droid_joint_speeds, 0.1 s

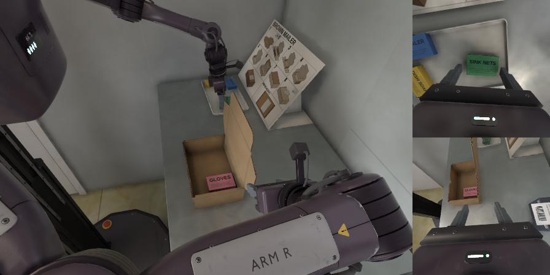R joints 52 44 -53 64 -79 17 11, 533 -190 990, -5 71 -71, 100 1 -6, 60. L joints 49 41 -64 50 -57 -17 71, 572 366 832, 16 -4 -99, -22 -97 0, 89. Torso joints 871. Base. Camera 353 -466 1456, 12 70 -71, 98 -19 -2

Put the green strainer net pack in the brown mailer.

[0.00, 0.00, 0.00, 0.00, 0.00, 0.00, 0.00, 0.46, -0.02, -0.10, -0.02, -0.17, 0.09, 0.04, -0.09, 0.19, 0.000, 0.000, 0.000, 0.00]
